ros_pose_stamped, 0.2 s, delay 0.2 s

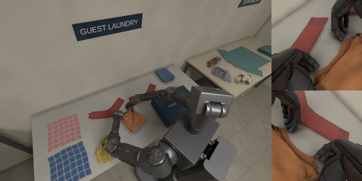R 566 -58 20, -24 13 -96, 95 24 -21, 52, tips 13 6 105, 17 71 106, 3 72 105, -11 72 102, -23 73 92. L 563 57 20, -24 -13 -96, -95 24 21, 52, tips 12 -7 104, 18 -72 105, 3 -72 105, -10 -72 102, -23 -73 92. Base. Camera 92 386 1116, 43 -47 -77, -69 -72 5
right_pose: {position: {x: 0.5661, y: -0.0580, z: 0.0200}, orientation: {x: -0.618, y: -0.774, z: 0.025, w: 0.138}}
right_gripper: {position: 0.0523}
right_thumb: {thumb_x: 0.0129, thumb_y: 0.0063, thumb_z: 0.1047}
right_index: {index_x: 0.0172, index_y: 0.0705, index_z: 0.1056}
right_middle: {middle_x: 0.0033, middle_y: 0.0720, middle_z: 0.1047}
right_ring: {ring_x: -0.0106, ring_y: 0.0719, ring_z: 0.1019}
right_little: {little_x: -0.0226, little_y: 0.0726, little_z: 0.0918}
left_pose: {position: {x: 0.5634, y: 0.0572, z: 0.0200}, orientation: {x: 0.617, y: -0.775, z: -0.024, w: 0.138}}
left_gripper: {position: 0.0524}
left_thumb: {thumb_x: 0.0124, thumb_y: -0.0071, thumb_z: 0.1042}
left_index: {index_x: 0.0177, index_y: -0.0720, index_z: 0.1054}
left_middle: {middle_x: 0.0034, middle_y: -0.0722, middle_z: 0.1047}
left_ring: {ring_x: -0.0102, ring_y: -0.0717, ring_z: 0.1017}
left_little: {little_x: -0.0231, little_y: -0.0732, little_z: 0.0920}
base: {forward: 0.0000, left: 0.0000, turn_left: 0.000}

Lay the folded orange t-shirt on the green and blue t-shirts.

right_pose: {position: {x: 0.5591, y: -0.0601, z: 0.0148}, orientation: {x: -0.617, y: -0.770, z: 0.048, w: 0.156}}
right_gripper: {position: 0.0386}
right_thumb: {thumb_x: 0.0129, thumb_y: 0.0116, thumb_z: 0.1047}
right_index: {index_x: 0.0172, index_y: 0.0613, index_z: 0.1058}
right_middle: {middle_x: 0.0033, middle_y: 0.0642, middle_z: 0.1057}
right_ring: {ring_x: -0.0104, ring_y: 0.0635, ring_z: 0.1018}
right_little: {little_x: -0.0236, little_y: 0.0637, little_z: 0.0918}
left_pose: {position: {x: 0.5562, y: 0.0591, z: 0.0157}, orientation: {x: 0.616, y: -0.771, z: -0.045, w: 0.155}}
left_gripper: {position: 0.0372}
left_thumb: {thumb_x: 0.0124, thumb_y: -0.0143, thumb_z: 0.1042}
left_index: {index_x: 0.0177, index_y: -0.0635, index_z: 0.1054}
left_middle: {middle_x: 0.0035, middle_y: -0.0644, middle_z: 0.1057}
left_ring: {ring_x: -0.0101, ring_y: -0.0635, ring_z: 0.1016}
left_little: {little_x: -0.0232, little_y: -0.0650, little_z: 0.0918}
base: {forward: -0.0002, left: 0.0000, turn_left: 0.000}
